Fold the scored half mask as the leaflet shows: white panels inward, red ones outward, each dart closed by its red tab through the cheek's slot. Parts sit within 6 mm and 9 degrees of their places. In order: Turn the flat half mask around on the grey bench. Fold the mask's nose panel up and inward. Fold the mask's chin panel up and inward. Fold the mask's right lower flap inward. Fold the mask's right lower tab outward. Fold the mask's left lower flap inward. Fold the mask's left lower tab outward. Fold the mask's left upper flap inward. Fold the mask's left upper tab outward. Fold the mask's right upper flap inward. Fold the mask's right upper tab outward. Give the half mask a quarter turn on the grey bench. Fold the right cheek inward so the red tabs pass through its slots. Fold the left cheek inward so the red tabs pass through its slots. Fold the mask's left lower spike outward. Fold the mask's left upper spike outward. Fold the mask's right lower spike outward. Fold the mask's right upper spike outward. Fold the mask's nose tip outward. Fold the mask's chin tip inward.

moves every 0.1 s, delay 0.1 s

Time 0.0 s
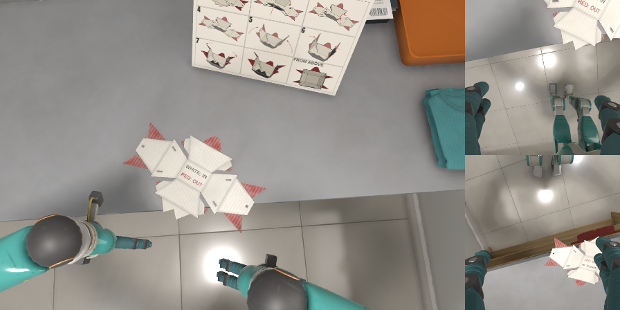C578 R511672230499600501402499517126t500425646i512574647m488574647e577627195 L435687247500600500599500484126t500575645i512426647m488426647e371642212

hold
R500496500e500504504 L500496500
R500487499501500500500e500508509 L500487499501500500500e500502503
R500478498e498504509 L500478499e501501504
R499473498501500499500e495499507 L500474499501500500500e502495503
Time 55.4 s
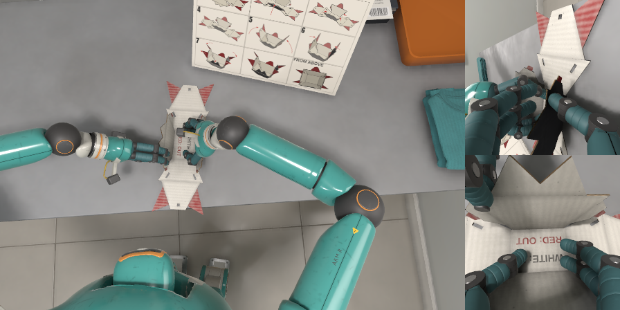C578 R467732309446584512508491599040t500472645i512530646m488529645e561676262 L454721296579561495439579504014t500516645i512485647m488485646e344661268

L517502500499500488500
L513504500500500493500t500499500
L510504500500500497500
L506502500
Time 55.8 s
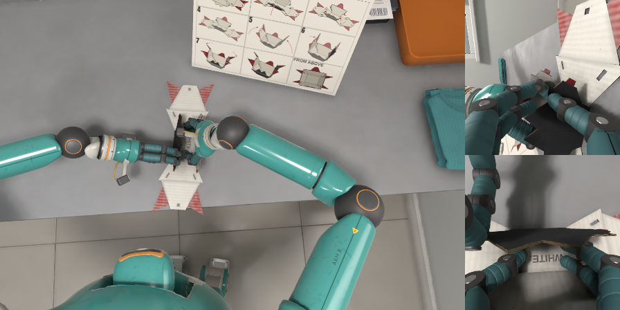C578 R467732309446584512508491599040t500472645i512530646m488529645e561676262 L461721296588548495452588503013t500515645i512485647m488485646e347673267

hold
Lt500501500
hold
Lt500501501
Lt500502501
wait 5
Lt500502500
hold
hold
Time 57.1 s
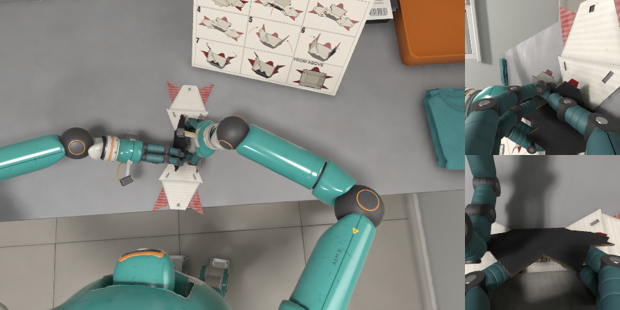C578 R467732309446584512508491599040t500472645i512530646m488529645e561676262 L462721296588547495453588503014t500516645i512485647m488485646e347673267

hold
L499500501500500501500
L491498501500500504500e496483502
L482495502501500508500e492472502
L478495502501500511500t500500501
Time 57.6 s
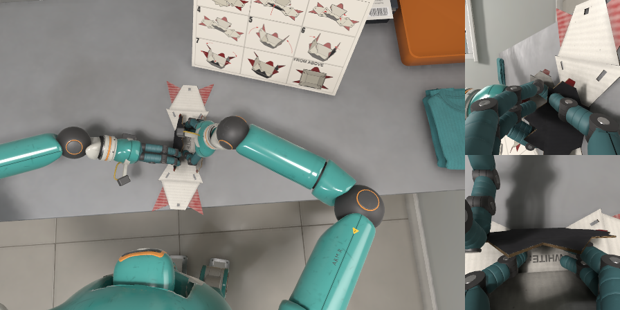C578 R467732309446584512508491599040t500472645i512530646m488529645e561676262 L459720296586551495449586503015t500517645i512485647m488485646e346670267

L478499502500500513500
L478499503500500513500t500499500
L478497502500500512500
L478495502500500509500
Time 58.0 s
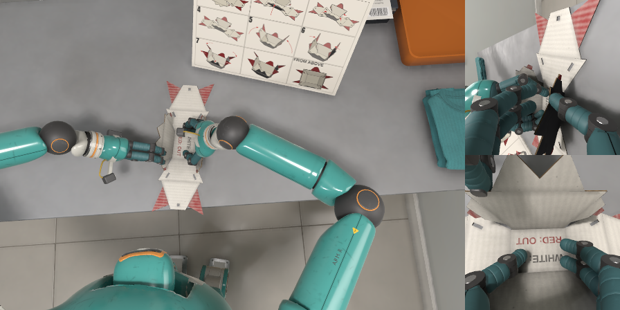C578 R467732309446584512508491599040t500472645i512530646m488529645e561676262 L449719297575566496434575504014t500517646i512485647m488485646e343657267

L480493502500500505500
L488496501
L496499501500500501500
hold
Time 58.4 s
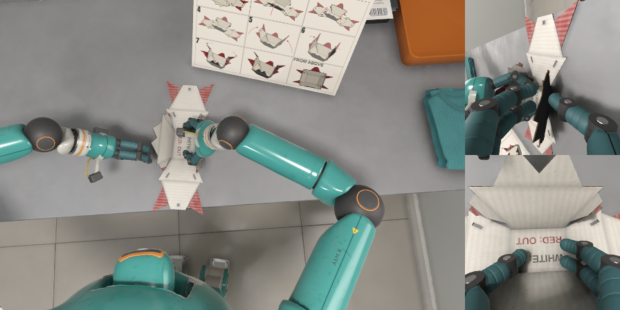C578 R467732309446584512508491599040t500472645i512530646m488529645e561676262 L442717297570571496429571504014t500516646i512485647m488485646e340651265

hold
L502503497509503505500e506483505
L505505493517505510500
L506504492520505511500
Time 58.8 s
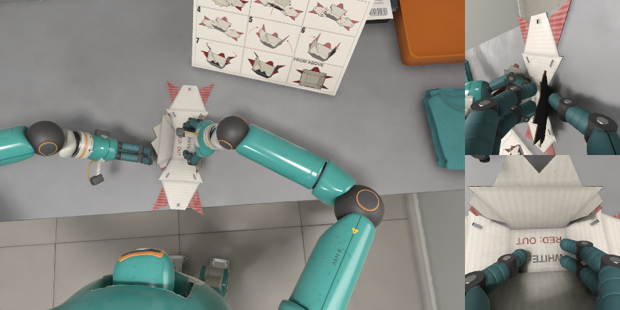C578 R467732309446584512508491599040t500472645i512530646m488529645e561675261 L443718296565576503424563516014t500516646i512485647m488485646e342645267

L506505491519505511500
L506504491520506511500e506507507
L507505492521506511500e506521507
L507506491524506513500e513527511
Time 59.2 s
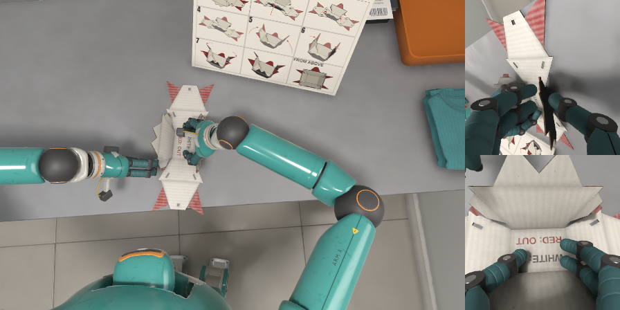C578 R467732309446584512508491599040t500472645i512530646m488529645e561676261 L445720292554582519418545536014t500516646i512485647m488485646e345644269

L508506490528507515500
L507504494521505511500
hold
L500500501
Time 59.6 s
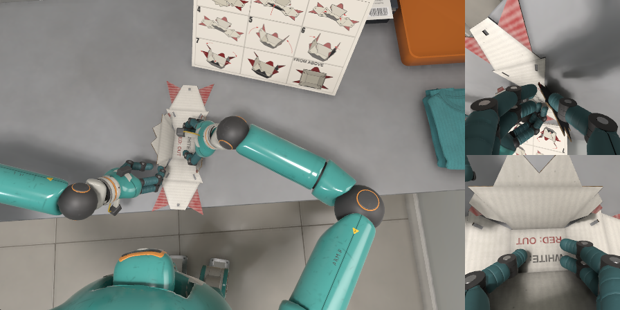C578 R467732309446584512508491599040t500472645i512530646m488529645e561676261 L448722289542581542417516553014t500516646i512485647m488485646e352655275

L500500501500500500500
L500501501
L502504502
L504508503500499499500
L505510505
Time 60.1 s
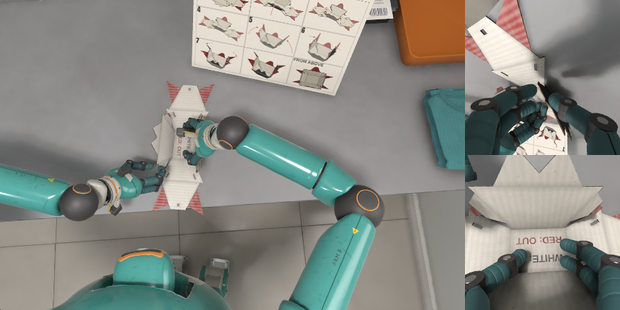C578 R467732309446584512508491599040t500472645i512530646m488529645e561676261 L448722289542580542417516553014t500516646i512485647m488485646e352655275

L505510506
L505510506
L505510506t500497500i500502500m500502500
L504507504t500494500i500505500m500504500
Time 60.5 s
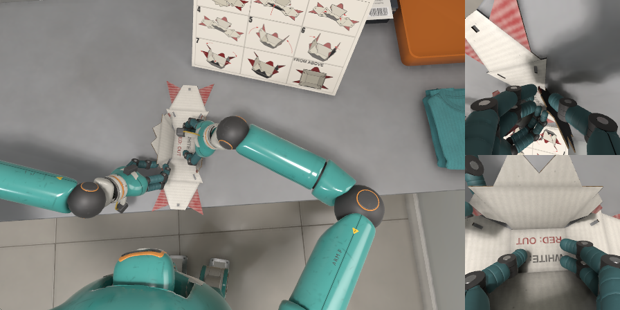C578 R467732309446584512508491599040t500472645i512530646m488529645e561676261 L450726291542580542416517552014t500516646i512485647m488485646e355659276

Lm500504500
L500501501t500494500i500505500m500505500
Lt500500499i500500499m500505500
Lm500505500
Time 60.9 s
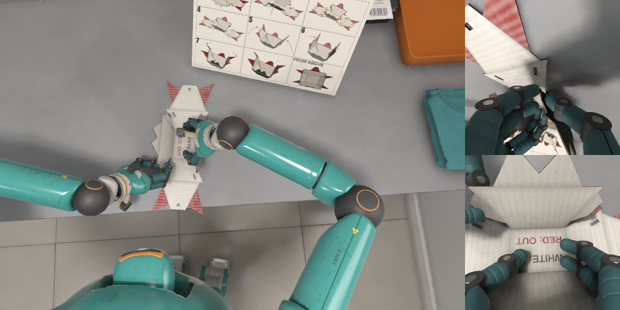C578 R467732309446584512508491599040t500472645i512530646m488529645e561676261 L451728292542580543416517552004t500510646i512489647m488490646e356661276

Li500499500m500505500
Lt500495499i500504499m500502499
Lt500490496i500508497m500504497
Lt500491497i500507498
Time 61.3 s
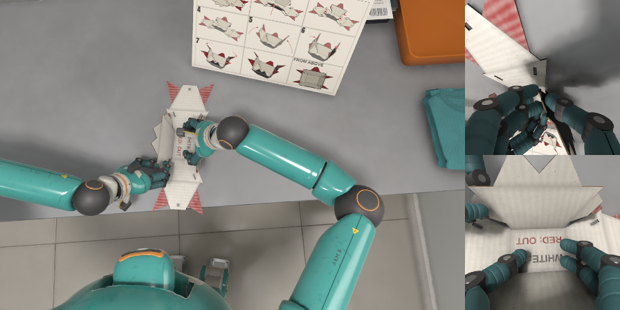C578 R467732309446584512508491599040t500472645i512530646m488529645e561676261 L451728292542580543416517552003t500511645i512488647m488495646e356661276

Li500506498
Lt500494497i500505498m500505498
Lt500492497i500505498m500507497
Li500505498
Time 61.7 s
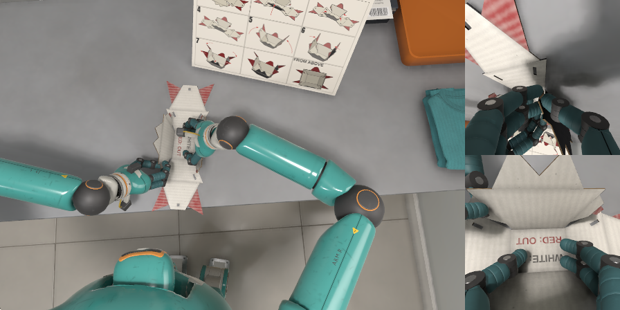C578 R467732309446584512508491599040t500472645i512530646m488529645e561676261 L451728292542580543416517552000t500507644i512493645m488495645e356661276

Lt500492496i500505498m500508497
Lt500491496i500505498
Lt500492497
Lt500497499i500502500m500503499
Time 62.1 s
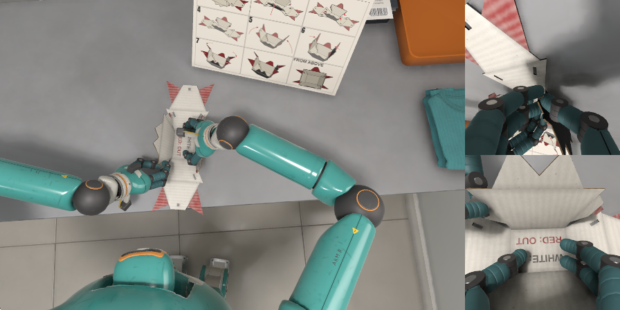C578 R467732309446584512508491599040t500472645i512530646m488529645e561676261 L451728292542580543416517552000t500506644i512494645m488495645e356661276

L500500500t500501500i500499500m500499500
L500500500t500502500i500498500m500498500
Lt500503500i500496500m500497500
Lt500504500i500496500m500496500
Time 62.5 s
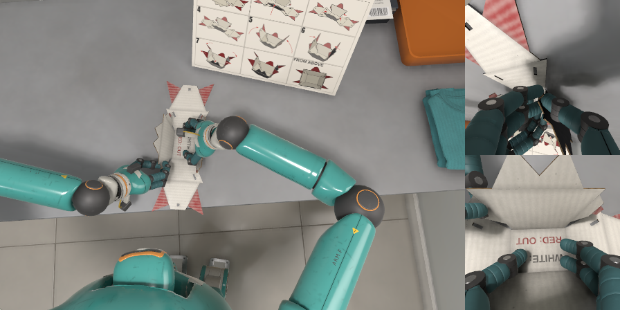C578 R467732309446584512508491599040t500472645i512530646m488529645e561676261 L451728292542580542416517552000t500507645i512493645m488494646e356661276

Lt500506500i500494500m500494500
Lt500506501i500494501m500494501
Li500497501m500495501
hold
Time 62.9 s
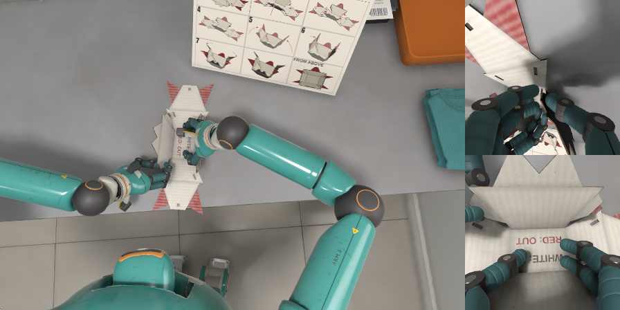C578 R467732309446584512508491599040t500472645i512530646m488529645e561676261 L451728292542580542416517552010t500514645i512486646m488488646e356660276

hold
Lt500501500m500499500
L499500501i500499500
L497496498
L495492496501500500500
L494489498503505503500
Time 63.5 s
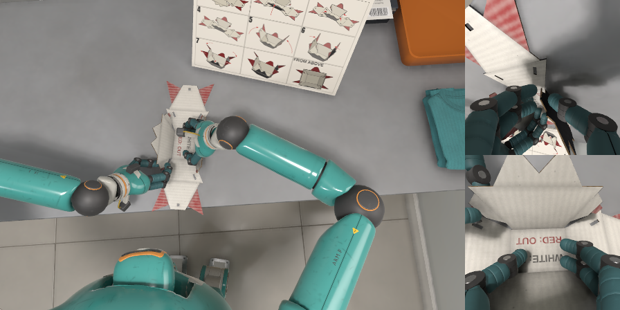C578 R467732309446584512508491599040t500472645i512530646m488529645e561676261 L451726291542580543416517552013t500516645i512485646m488486646e354659276

L492489501507513507500
L492492507511522512500
L493496512515528515500
L498502514512523512500
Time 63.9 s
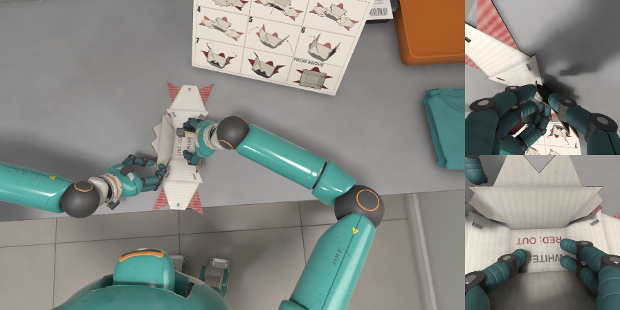C578 R467732309446584512508491599040t500472645i512530646m488529645e561676261 L448723292542580543427503568014t500516645i512485646m488486646e353653275

L503509512506512507500e508494506
L504509506497494497500e505506503
L501505501488477488500e496516497
L499502498484470484500e493520494
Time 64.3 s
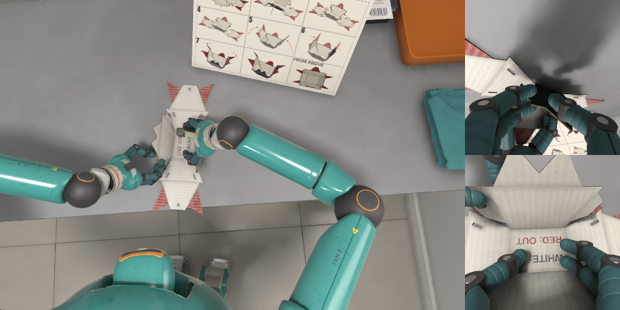C578 R467732309446584512508491599040t500472645i512530646m488529645e561676261 L448725296542580543439490579014t500516645i512485646m488485646e355650277

L500502498483468483500i500500501
L501502498483467483500
L501501498483468483500m500501500
L502501499484470483500
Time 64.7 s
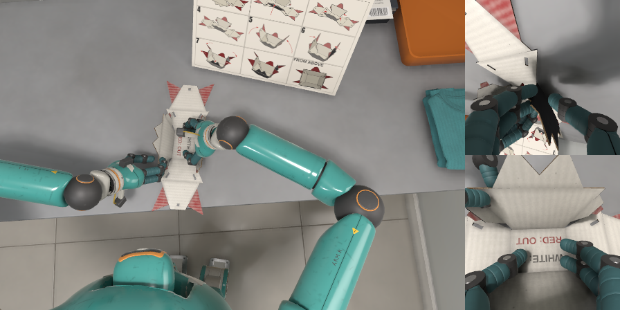C578 R467732309446584512508491599040t500472645i512530646m488529645e561676261 L448725295542580543412524540014t500516645i512486646m488484647e352659274

L503499500486473485500i500498501m500502500
L499496498i500497501m500503499
L496492495501502501500i500496501
L499492490507514507500m500503499
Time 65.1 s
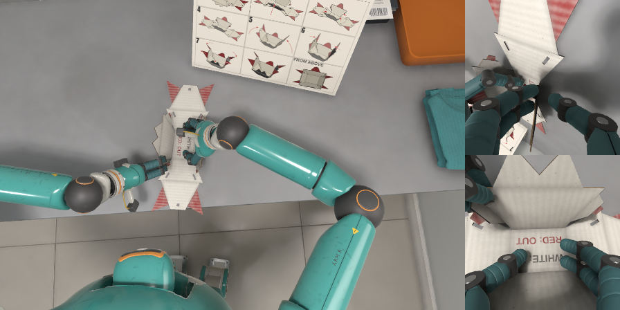C578 R467732309446584512508491599040t500472645i512530646m488529645e561676261 L448724293542580543411546502014t500516645i512486647m488484647e350664272

L505496486510520511500m500501500e509488509
L506498489508515508500i500500499m500499500e510493509
L503500496
hold
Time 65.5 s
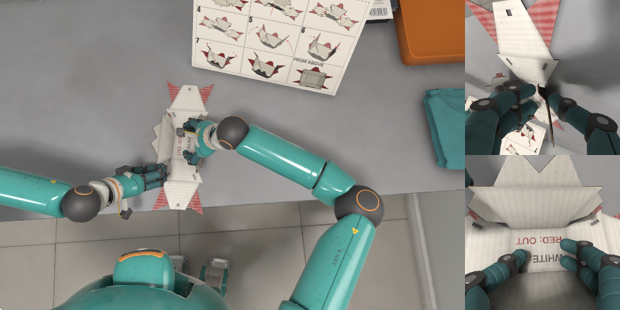C578 R467732309446584512508491599040t500472645i512530646m488529645e561676261 L449722289542580543410534526014t500516645i512484647m488486646e352661274

Li500501500
hold
hold
L501503503502505503500
L503505505503509505500
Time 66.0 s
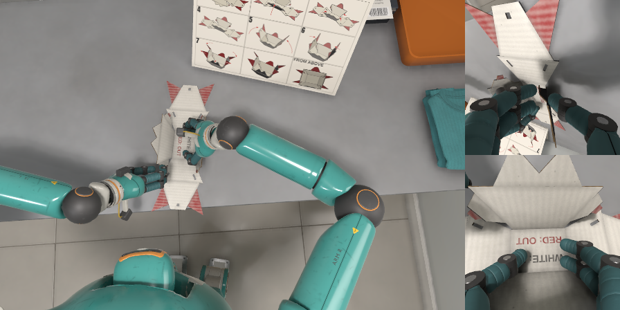C578 R467732309446584512508491599040t500472645i512530646m488529645e561676262 L449722288542580543410534526014t500516645i512485646m488485646e352662274

L505508505502506504500
L505510505
L505511506
L505510507501502501500
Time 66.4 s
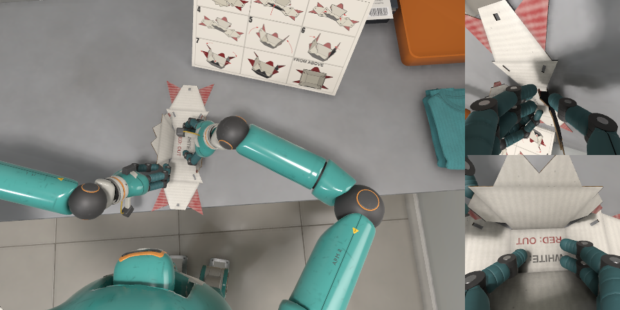C578 R467732309446584512508491599040t500472645i512530646m488529645e561676262 L451725290542581542411528535014t500516645i512485646m488485646e355662276

L502505507504509504500
L499500508508515508500
L498498508510518509500
L498498508509517509500
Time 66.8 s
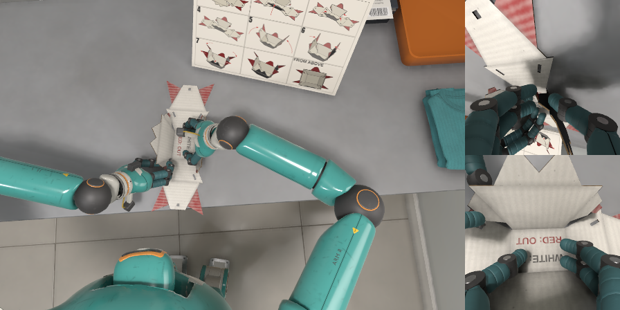C578 R467732309446584512508491599040t500472645i512530646m488529645e561676262 L452727293542581542414520547014t500516645i512485647m488485646e356661277

L499498506505511506500
L500499504501502501500
L499500503494489492500
L499499504488479485500i500502500
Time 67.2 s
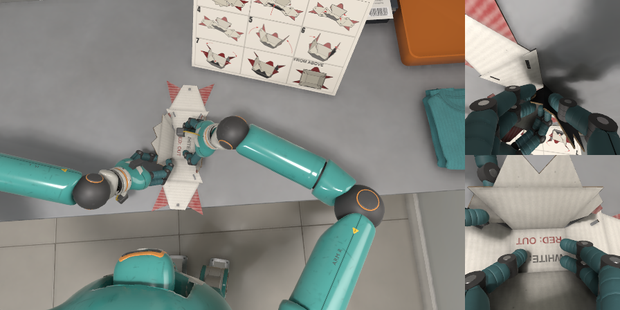C578 R467732309446584512509491599040t500472645i512530646m488529645e561676262 L452726295542580542422508562015t500516645i512484647m488485646e357657278

L499498505488479485500e491510492
L500498506491483490500
L500498506494489494500i500502499
L500498506496494497500
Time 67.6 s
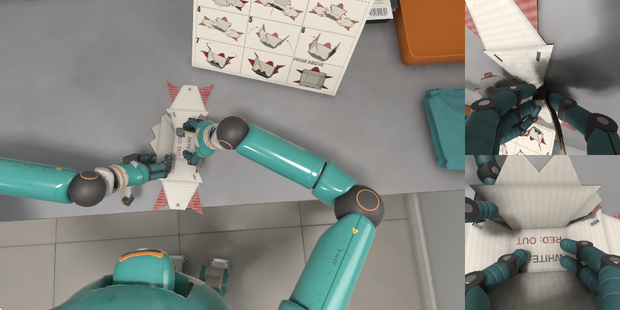C578 R467732309446584512509491599040t500472645i512530646m488529645e561676262 L451726297545579542412532535015t500516645i512484647m488485646e353661275

L499498507499499499500
L499498507502503501500
L499499505i500503499
hold
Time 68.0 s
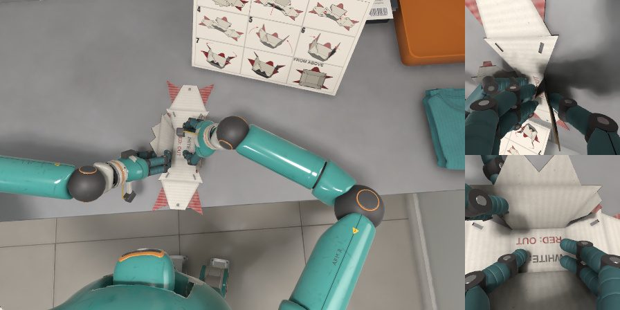C578 R467732309446584512509491599040t500472645i512530646m488529645e561676262 L451724299546578542412534532015t500517646i512484647m488485646e352660275

hold
hold
hold
Lt500499500
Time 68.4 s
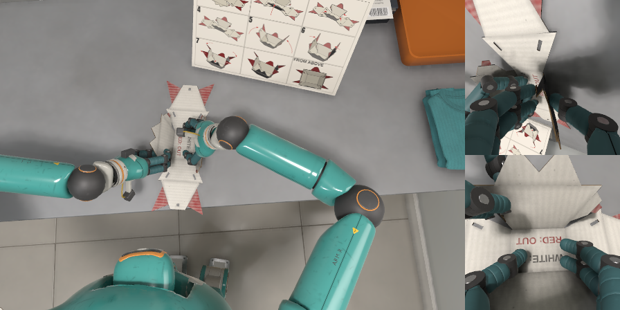C578 R467732309446584512509491599040t500472645i512530646m488529645e561676262 L451724299545578542412534532015t500517646i512484647m488485646e352660275

hold
hold
hold
Li500504499
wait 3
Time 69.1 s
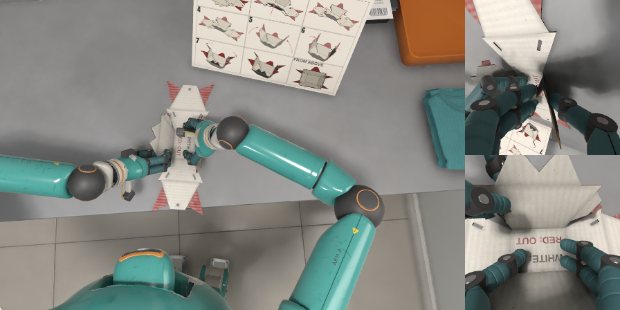C578 R467732309446584512509491599040t500472645i512530646m488529645e561676262 L451724299545578542412534532015t500517646i512485647m488485646e352660275

Lt500498499
hold
hold
hold
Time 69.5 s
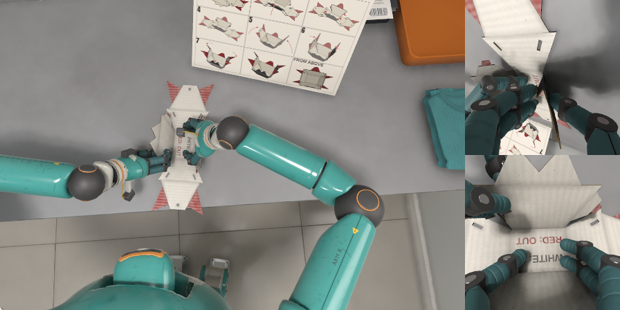C578 R467732309446584512509491599040t500472645i512530646m488529645e561676262 L451724299545578542412534532014t500516646i512485647m488485646e352660275

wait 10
Li500503498
hold
hold
hold
Li500503499
hold
hold
hold
hold
Li500504500
hold
hold
hold
hold
hold
hold
Lt500498500
hold
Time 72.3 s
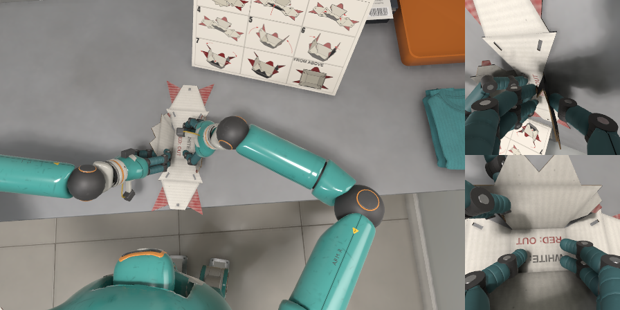C578 R467732309446584512509491599040t500472645i512530646m488529645e561676262 L451724299545578542412534532014t500516646i512485647m488485646e352660275

hold
Li500503498
Lt500498499
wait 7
Li500504499
hold
hold
hold
Lt500499499
Lt500503499i500499499m500496500
L501500500500501501500t500507499i500495499m500493500
Lt500508499i500494499
